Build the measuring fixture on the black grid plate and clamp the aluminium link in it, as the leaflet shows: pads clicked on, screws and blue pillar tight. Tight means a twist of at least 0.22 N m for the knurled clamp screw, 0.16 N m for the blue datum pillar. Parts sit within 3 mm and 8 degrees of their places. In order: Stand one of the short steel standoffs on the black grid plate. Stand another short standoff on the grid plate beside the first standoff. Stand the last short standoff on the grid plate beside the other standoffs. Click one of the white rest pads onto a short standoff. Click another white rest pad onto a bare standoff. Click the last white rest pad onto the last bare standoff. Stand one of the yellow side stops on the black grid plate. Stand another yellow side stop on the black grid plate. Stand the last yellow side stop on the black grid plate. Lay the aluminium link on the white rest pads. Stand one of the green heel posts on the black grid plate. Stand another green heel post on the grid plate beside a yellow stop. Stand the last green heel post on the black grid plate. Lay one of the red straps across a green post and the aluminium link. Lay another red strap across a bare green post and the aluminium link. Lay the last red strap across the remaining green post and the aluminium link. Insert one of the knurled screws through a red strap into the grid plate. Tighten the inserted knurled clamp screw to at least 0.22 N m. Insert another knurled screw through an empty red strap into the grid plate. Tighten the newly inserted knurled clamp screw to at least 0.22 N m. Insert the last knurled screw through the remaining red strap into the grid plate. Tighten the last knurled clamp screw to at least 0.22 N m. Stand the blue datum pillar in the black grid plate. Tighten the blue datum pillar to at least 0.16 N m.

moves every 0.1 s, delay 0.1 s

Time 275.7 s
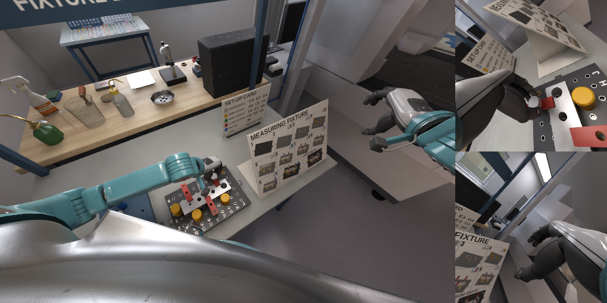C553 R595569331514583555520444580065t515506625i524587625m507587626e631562231 L486640323499600500427499432022t516472624i524435625m506435625e402591279 E514553

L500500499499554499500e487459540
L500500499499552499500e498458544
L500500500499551499500e510464542
L500500501499552499500
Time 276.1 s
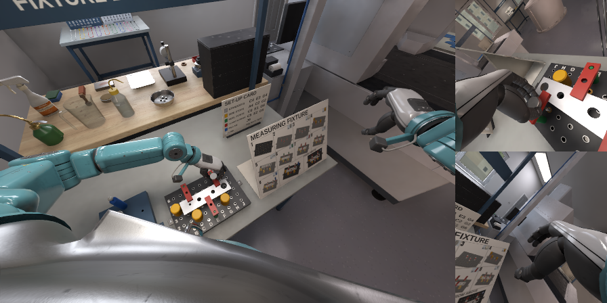C553 R595569331514583554520444580065t515506625i524587625m507587626e630562231 L486640323499600500400499493022t515472624i524435625m506435625e399579292 E514553

L500499501500554499500
L500499500500555500500
L500500500500556500500e544499525
L500499500499556500500
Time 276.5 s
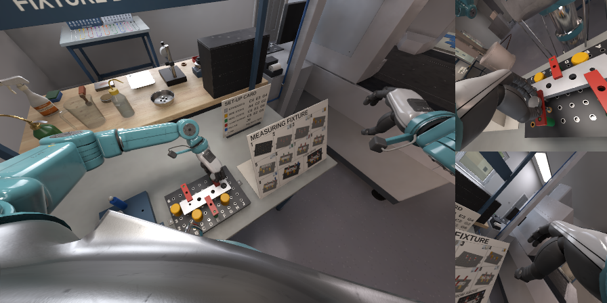C553 R595569331514583554520444580065t515506625i524587625m507587626e630562231 L486641323500600501431500572022t516472624i524435625m506435625e415574306 E514553

L500499500500556501500
L500499499500556501500
L500499499500556500500
L500499500500556500500e539491510
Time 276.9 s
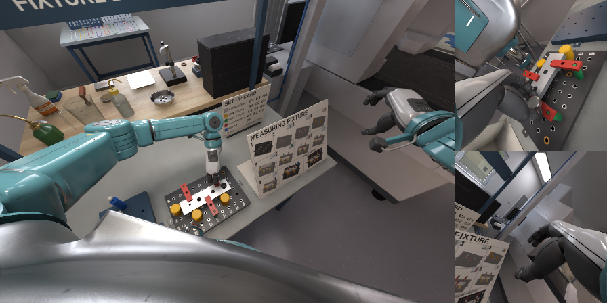C553 R595569331514583554520444580065t515506625i524587625m507587626e630562231 L486641323500600500496500600022t515472624i524435625m506435625e430573312 E514553

L500499500501555500500
L500499500501539501500
L500499500500517501500
hold
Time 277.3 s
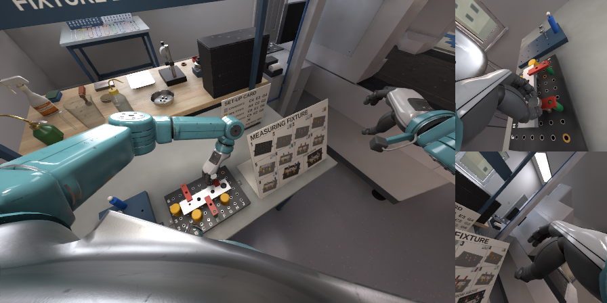C553 R595569331514583554520444580065t515506625i524587625m507587626e630562231 L486640323500600500558500582022t515472624i524435625m506435625e443570315 E514553

hold
L499499500500499500500t500487497
L499499500500494500500t500494499i500503499m500503499
L500499500500475500500t501500500i500499500m500499500
L500500500500456500500t501501500e475504496
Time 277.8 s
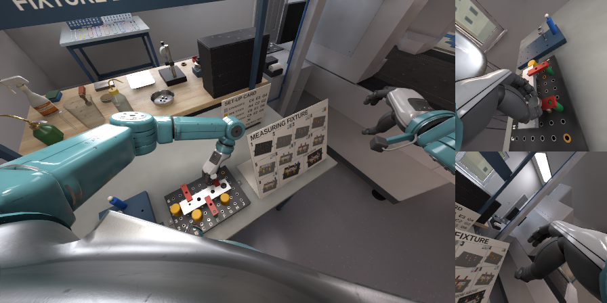C553 R595569331514583554520444580065t515506625i524587625m507587626e630562231 L486640323500600500555500583023t515472624i524435625m506435625e443570315 E514553

L500500499500446500500t501501500i500498500m500499500
L500500499500444499500t500502500i500498500m500498500
L500500500500444499500t500502500i500497500m500498500
L500500500500444500500i500498500e451503484
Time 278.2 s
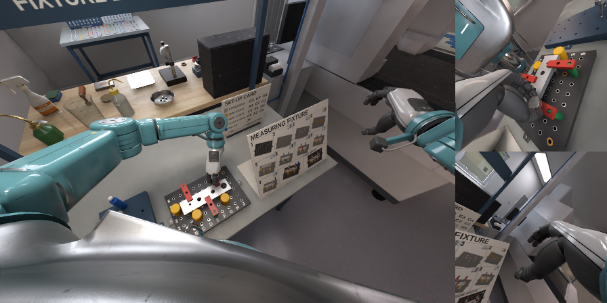C553 R595569331514583554520444580065t515506625i524587625m507587626e630562231 L486640323500600500477500597028t515475624i524432625m506432625e425574311 E514553

L500500500500444500500m500498500
L500500500500444499500t500501500i500499500
L500500500500446499500
L499500499500448499500t500501500m500499500
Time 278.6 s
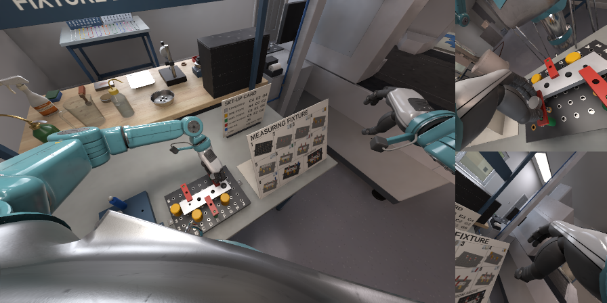C553 R595569331514583554520444580065t515506625i524587625m507587626e630562231 L486640323499600500419499558031t515476624i524430625m506430625e411574305 E514553

L500500499501449499500e471506473
L502500498501449499500e480522464
L502500498501448499500e492538455
L501500499501446499500e502543454
